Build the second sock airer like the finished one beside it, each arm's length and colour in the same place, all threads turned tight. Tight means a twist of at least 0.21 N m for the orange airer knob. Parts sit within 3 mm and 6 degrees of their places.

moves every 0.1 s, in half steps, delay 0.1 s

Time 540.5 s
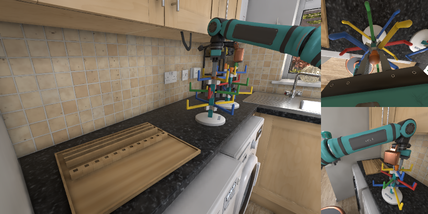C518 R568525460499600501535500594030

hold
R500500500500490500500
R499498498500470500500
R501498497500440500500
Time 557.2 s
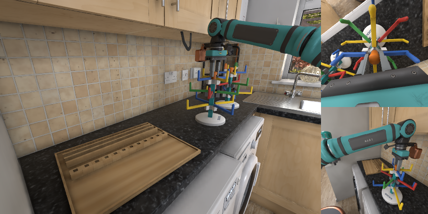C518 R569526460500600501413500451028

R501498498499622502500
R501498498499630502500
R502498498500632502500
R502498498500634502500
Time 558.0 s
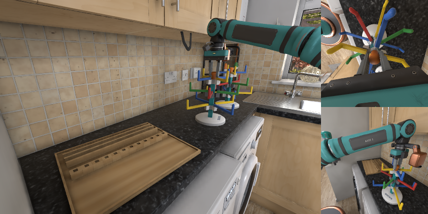C518 R568526460500600500430500571028

R504498498501634503500
R503496497501632503500
R503496497500614502500
R504496496500592502500
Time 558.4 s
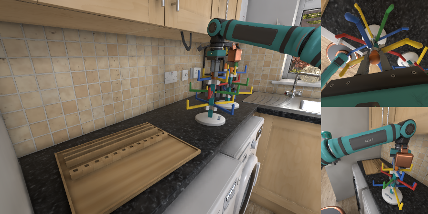C518 R568526460500600500493500600028

R504496496500560500500
R503496495500534500500
hold
hold
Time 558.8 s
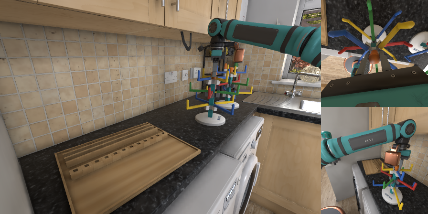C518 R569526460500600501532499595029

hold
hold
R503496497500502500514
hold
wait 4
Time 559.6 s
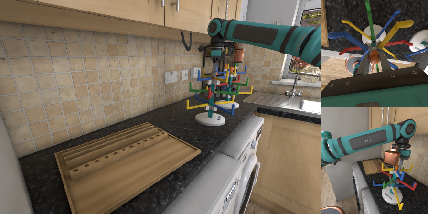C518 R569526460500600501534500594028

hold
hold
R499500498
hold
R501498497
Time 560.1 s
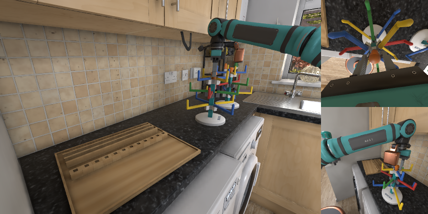C518 R569526460500600501535500594042

hold
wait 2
R501498497500482500500
R501498497500462500500
R501498497500446500500
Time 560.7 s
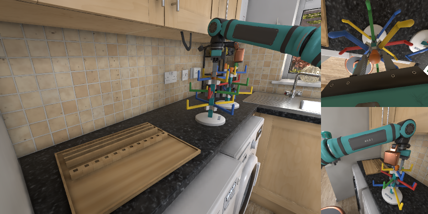C518 R569526460500600501531500595042

R502498499500442500500
R502498500500456500500
hold
hold
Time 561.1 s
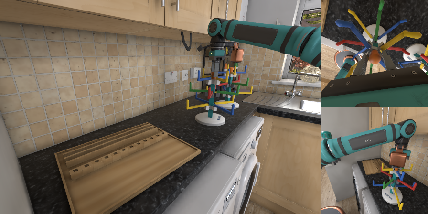C518 R569526460500600500504500600042

R502496498502496500479
hold
hold
hold
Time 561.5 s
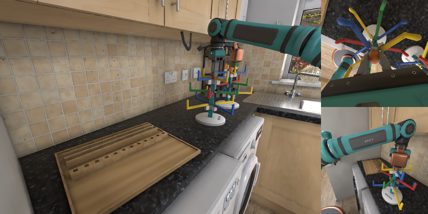C518 R569526460500600501501499600028

R502498496500502500500
R502498496500520500500
R502498496500538500490
R502498496500556502500
R502498496500562502500
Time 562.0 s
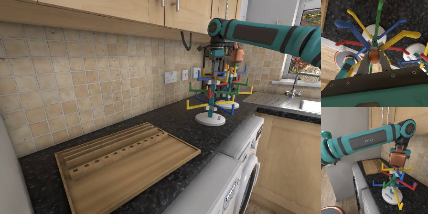C518 R569526460500600501510499599028

R501498496500550502500
hold
hold
hold
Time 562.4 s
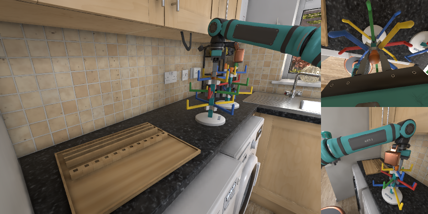C518 R569526460499600501532499595028

hold
hold
R502498495500504500514
hold
R501496497
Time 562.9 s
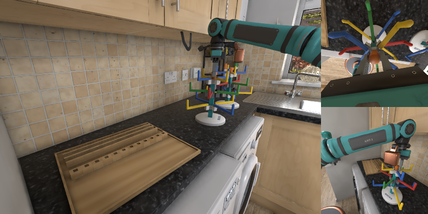C518 R569526460499600501534499594042

hold
hold
hold
hold
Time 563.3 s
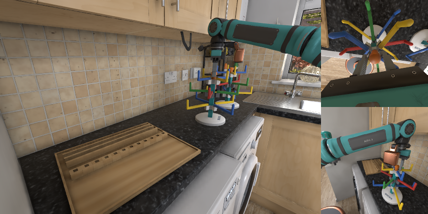C518 R569526460499600501535499594042

R501486497
R501472497
R503450497
R503436497501496502500
R509432495502486510500
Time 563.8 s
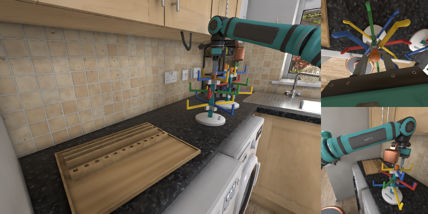C518 R569522460499600501535499594042

R515440488504474518503
R528456477505454526500
R542470466505436528518
R554484454502418516500
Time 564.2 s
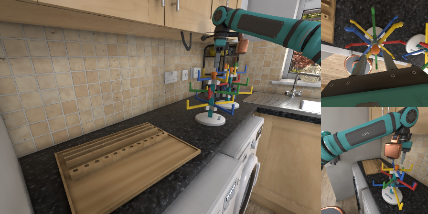C518 R570513459492600502524500597045

R566492441502406498519
R569500429505396482500
R567506421511388471513
R562498420518384467500
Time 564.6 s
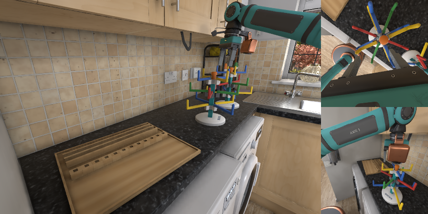C518 R579512451488599498478499597082

R552488422525384465500
R545480429531384467500
R535478433536388473500
R528486438535394480500
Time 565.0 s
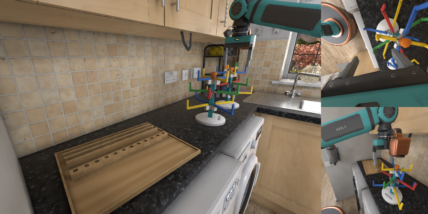C518 R588511439505600507425499566095

R522494446534406486500
R515502456531420491500
R511506466525436494500
R507506474520454498500
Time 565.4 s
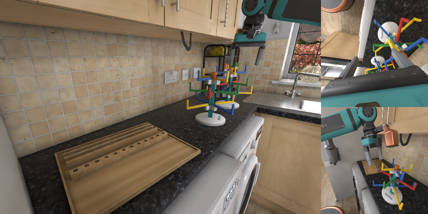C518 R591510431505596528402500518095

R506504481512470501500
R504502488508484502500
hold
hold
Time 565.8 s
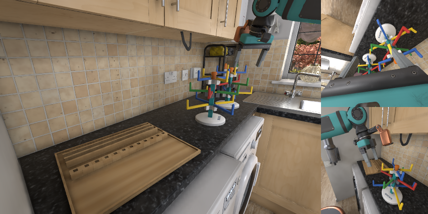C518 R592511427499593537400500497095

R502498498500498500500
hold
hold
hold
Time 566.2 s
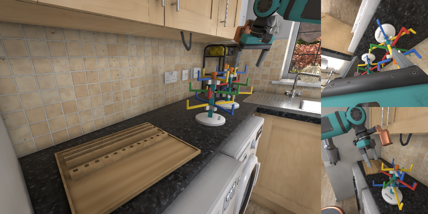C518 R592511427498593538400500495095

hold
hold
hold
hold
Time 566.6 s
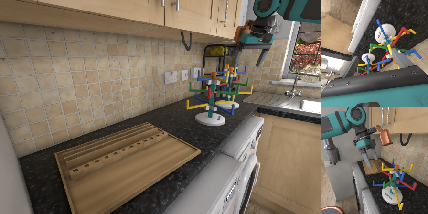C518 R592511427498593537400500495095

hold
hold
hold
